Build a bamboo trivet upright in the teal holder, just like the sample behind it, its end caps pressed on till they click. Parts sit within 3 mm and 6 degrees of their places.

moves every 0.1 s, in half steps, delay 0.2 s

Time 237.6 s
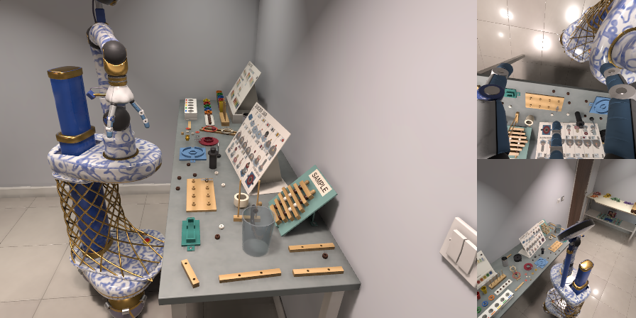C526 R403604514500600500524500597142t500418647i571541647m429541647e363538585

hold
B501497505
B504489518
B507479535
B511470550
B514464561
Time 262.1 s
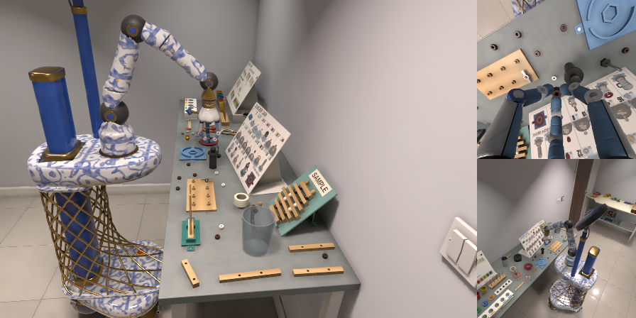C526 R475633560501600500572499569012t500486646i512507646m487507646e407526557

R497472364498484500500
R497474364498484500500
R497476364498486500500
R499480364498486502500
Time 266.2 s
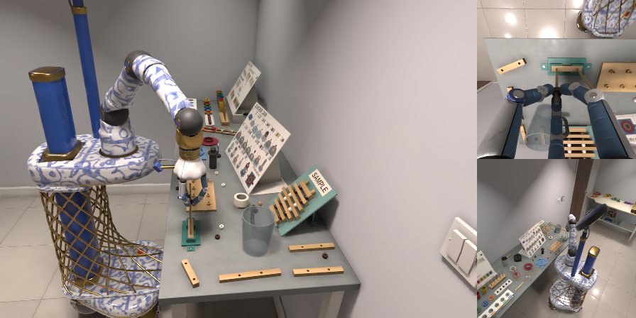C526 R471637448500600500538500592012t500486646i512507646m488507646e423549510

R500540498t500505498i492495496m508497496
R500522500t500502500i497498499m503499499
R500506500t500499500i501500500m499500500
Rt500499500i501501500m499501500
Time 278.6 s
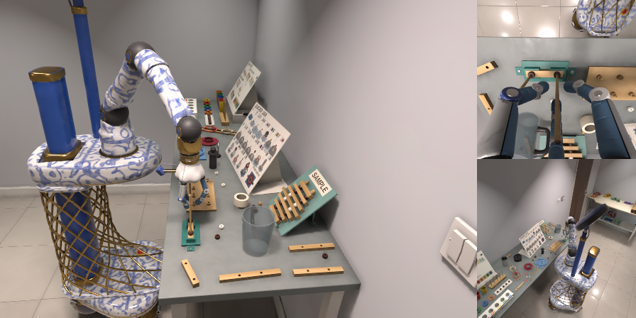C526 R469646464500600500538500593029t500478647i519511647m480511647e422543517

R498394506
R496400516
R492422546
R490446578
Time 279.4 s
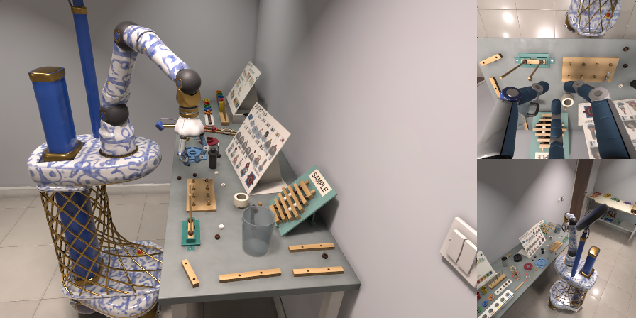C526 R467616483501600499538500593029t500478647i519511647m480511647e409529533

R483516636502508502500
R483518634502508500500m497502500
R483520634502508500500
R481520634502510500500
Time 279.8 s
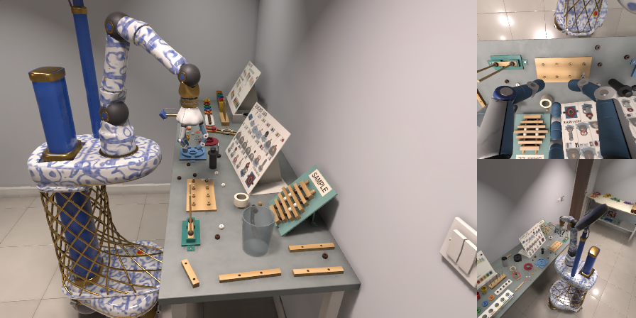C526 R463618511500600499542501591044t500470647i526515647m474515647e397523546

R483522634502510502500
R483522634502510502500
R483522634502512500500
R481520634502512500500
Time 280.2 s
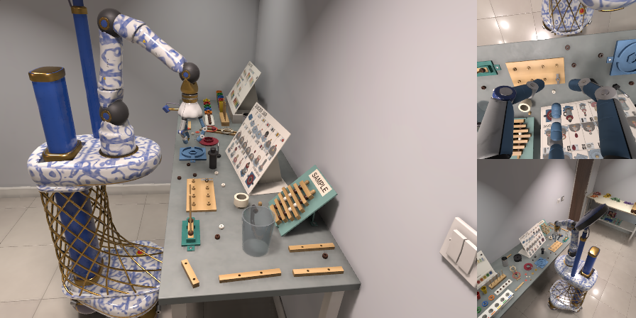C526 R459622539500600499548501588045t500469647i526516647m473515647e389521553

R481522634502514500500
R483522636502514500500
R483522634502516500500
R483522634502516500500
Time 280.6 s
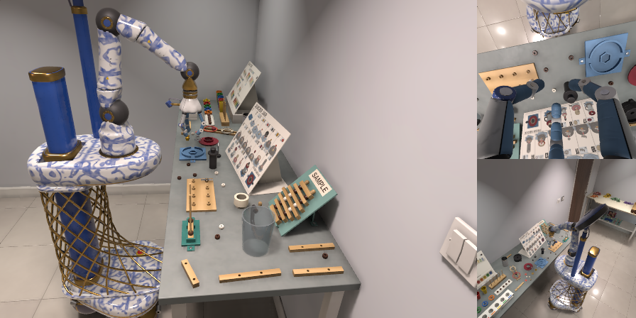C526 R455627571500600499557501582046t500469647i526516647m473515647e387521557

R483524636504516500500
R483524636504518500500
R483524636504520500500
R483526636502520500500
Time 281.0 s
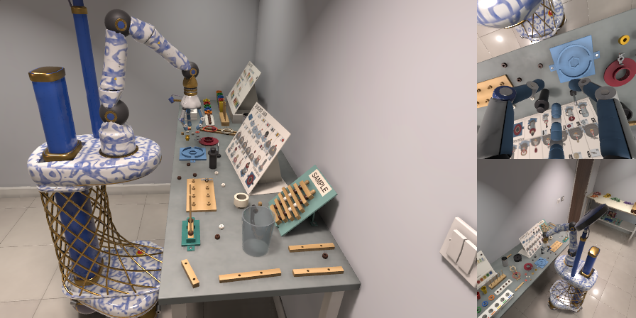C526 R452631599500600499567501575046t500469647i526516647m473515647e395523561

R483526636502520500500
R481526636504522500500
R481526634504524500500
R481528636504526500500
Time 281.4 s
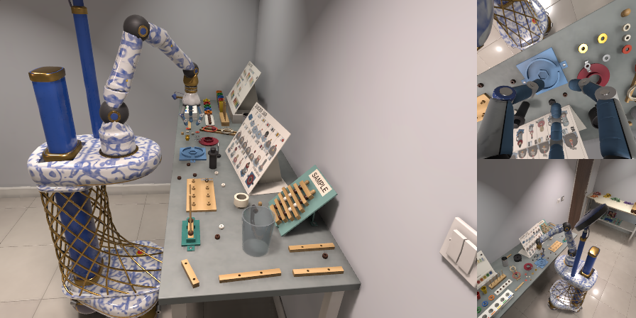C526 R449636623500600498576501565046t500469647i526516647m473515647e406526569

R481530638502526498500
R481532636502526498500
R479532634504528500500
R481534634504530500500
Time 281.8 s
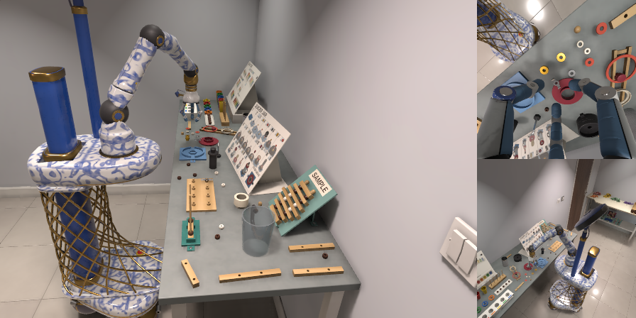C526 R445642651500600499586501551046t500469647i526516647m473515647e416535585

R481538634502532500500
R481542632502532498500
R482546626504532498500
R484550614504530498500
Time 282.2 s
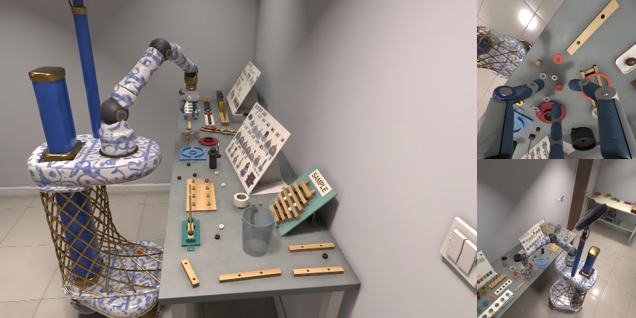C526 R441649679499600498595501531046t500469647i526516647m473515647e419550606

R488544586502522500500
R492536558502512500500
R496520528
hold
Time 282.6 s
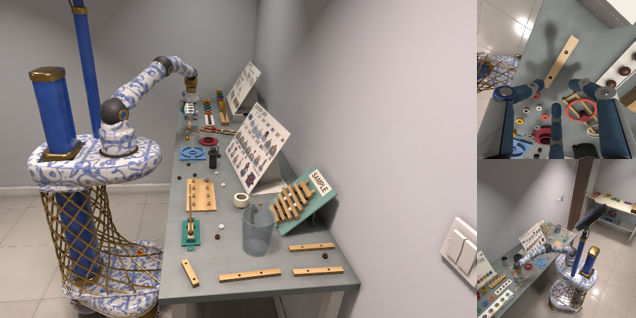C526 R438658699499600498599501513046t500469647i526516647m473515647e416570623

R502502500
hold
hold
hold
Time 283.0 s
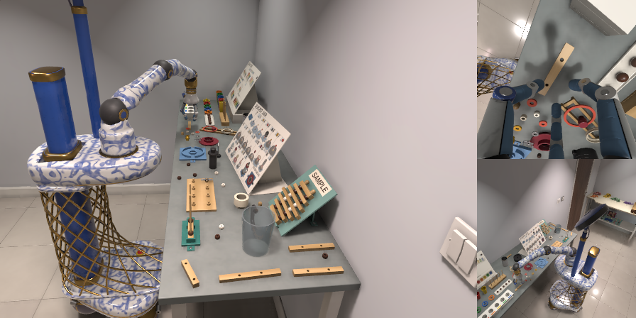C526 R438660701500600500599500512046t500469647i526516647m473515647e415575626

R494516508t500502499i498498499m501499499
R490534514500498500500t500505499i494496498m506497499
R490546514t500502500i498498500m502499500
R492542510502498500500t500501500i498499500m502499500
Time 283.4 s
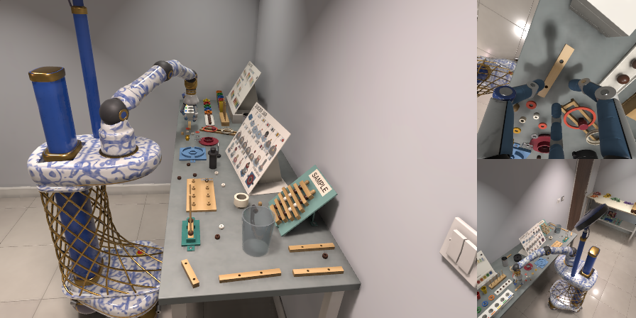C526 R437662702500600500599500513044t500470646i526515647m473515646e415576627

R494536504502498500500i501501501m500500501
R498528500
R500516500
hold
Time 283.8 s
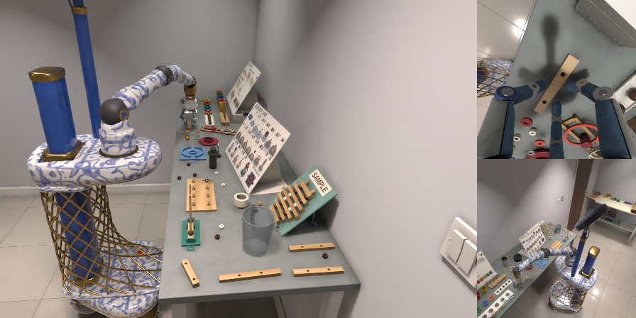C526 R436670704500600500599500514039t500472646i523514646m476514646e414582629

Ri501500500
Rt500504500i496497500m505498500
hold
Rt500504500m505497500
Rt500504500i495498500m505497500
